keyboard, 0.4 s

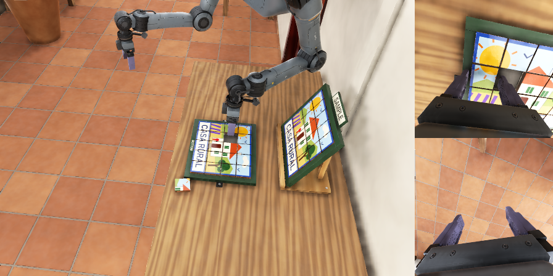R -349 931 1450, 0 100 0, 41 0 -91, 94. L 134 998 1076, 0 100 0, -10 0 -99, 67. Base. Camera 1873, 2 71 71, 100 -3 0

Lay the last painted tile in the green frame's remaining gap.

L> a24 r19 s24 q10
